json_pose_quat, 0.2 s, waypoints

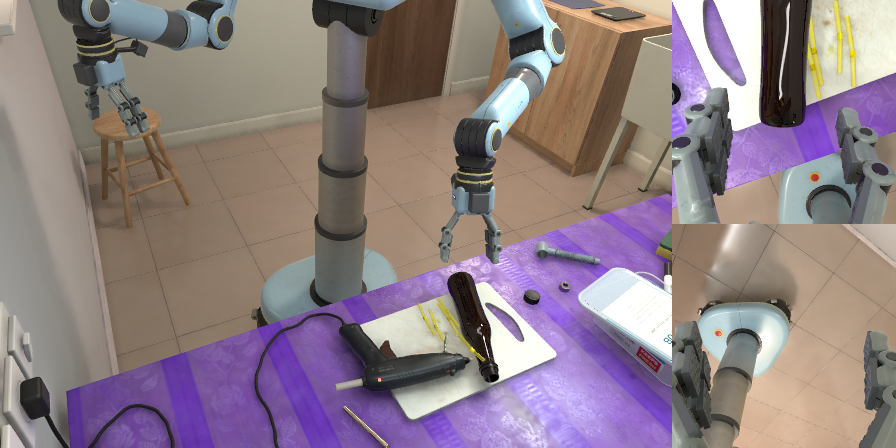R 516 -241 1040, 0 0 -100, 0 -100 0, 104. L 336 462 877, 28 20 -94, 53 -85 -2, 76. Camera 1115 600 1527, -69 -38 -61, -50 87 2
{"right": {"position": [0.516, -0.241, 1.040], "rotation": [0.001, -1.000, 0.000, 0.000], "gripper": 0.104}, "left": {"position": [0.336, 0.462, 0.877], "rotation": [0.057, -0.947, -0.272, -0.164], "gripper": 0.076}}

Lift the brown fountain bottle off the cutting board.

{"left": {"position": [0.340, 0.465, 0.859], "rotation": [0.057, -0.947, -0.272, -0.163]}}
